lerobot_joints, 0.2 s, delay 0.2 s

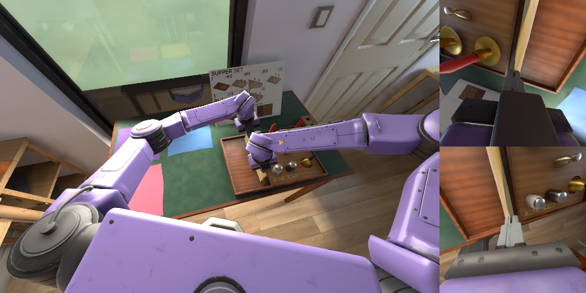R joints 112 27 54 121 62 88 42, 398 -126 116, 11 -27 -96, 36 -89 29, 2. L joints 71 10 102 72 46 90 54, 565 -59 116, 11 -27 -96, -36 89 -29, 2. Torso joints 768. Base. Head 10 58. Camera 118 12 689, 52 9 -85, 17 -99 0
{"right_j1.pos": 112.0, "right_j2.pos": 26.6, "right_j3.pos": 54.0, "right_j4.pos": 120.7, "right_j5.pos": 62.0, "right_j6.pos": 87.7, "right_j7.pos": 41.8, "right_grip.pos": 2, "left_j1.pos": 71.1, "left_j2.pos": 10.4, "left_j3.pos": 102.1, "left_j4.pos": 71.8, "left_j5.pos": 46.0, "left_j6.pos": 89.8, "left_j7.pos": 54.1, "left_grip.pos": 2, "t1.pos": 767.8, "forward.pos": 0.0, "left.pos": 0.0, "turn_left.pos": 0.0, "pan.pos": 9.9, "tilt.pos": 58.0}

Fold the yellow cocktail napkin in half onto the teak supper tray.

{"right_j1.pos": 108.9, "right_j2.pos": 20.0, "right_j3.pos": 54.7, "right_j4.pos": 118.2, "right_j5.pos": 60.7, "right_j6.pos": 89.0, "right_j7.pos": 46.2, "right_grip.pos": 3, "left_j1.pos": 67.4, "left_j2.pos": 16.7, "left_j3.pos": 102.9, "left_j4.pos": 78.8, "left_j5.pos": 45.5, "left_j6.pos": 86.4, "left_j7.pos": 55.6, "left_grip.pos": 3, "t1.pos": 767.8, "forward.pos": -0.1, "left.pos": 0.0, "turn_left.pos": 0.0, "pan.pos": 9.8, "tilt.pos": 58.0}
